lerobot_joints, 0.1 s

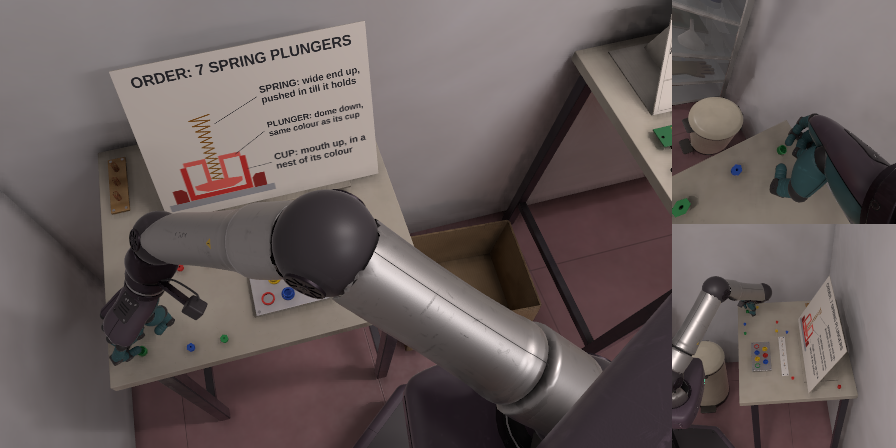R joints -61 60 -2 69 -129 -49 77, 263 577 27, 0 -1 -100, -64 77 0, 18, tips 17 24 106, 17 70 108, 7 44 74, -10 40 66, -21 39 59. Torso joints 646. Base. Camera -7 271 898, 47 -3 -88, -10 -100 -2
{"j1.pos": -61.2, "j2.pos": 59.9, "j3.pos": -2.0, "j4.pos": 69.2, "j5.pos": -129.0, "j6.pos": -48.9, "j7.pos": 76.7, "grip.pos": 18, "thumb_x.pos": 16.9, "thumb_y.pos": 24.3, "thumb_z.pos": 106.1, "index_x.pos": 17.3, "index_y.pos": 69.9, "index_z.pos": 107.7, "middle_x.pos": 6.6, "middle_y.pos": 43.7, "middle_z.pos": 73.8, "ring_x.pos": -9.9, "ring_y.pos": 40.2, "ring_z.pos": 66.1, "little_x.pos": -21.1, "little_y.pos": 39.1, "little_z.pos": 59.3, "t1.pos": 646.0, "forward.pos": 0.0, "left.pos": 0.0, "turn_left.pos": 0.0}

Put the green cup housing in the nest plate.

{"j1.pos": -62.7, "j2.pos": 64.2, "j3.pos": -2.1, "j4.pos": 63.8, "j5.pos": -129.2, "j6.pos": -49.5, "j7.pos": 77.5, "grip.pos": 19, "thumb_x.pos": 17.3, "thumb_y.pos": 23.7, "thumb_z.pos": 106.8, "index_x.pos": 17.3, "index_y.pos": 70.1, "index_z.pos": 107.2, "middle_x.pos": 6.6, "middle_y.pos": 43.7, "middle_z.pos": 73.9, "ring_x.pos": -10.0, "ring_y.pos": 40.3, "ring_z.pos": 65.6, "little_x.pos": -21.5, "little_y.pos": 39.2, "little_z.pos": 58.7, "t1.pos": 646.0, "forward.pos": -0.2, "left.pos": -0.2, "turn_left.pos": 0.0}
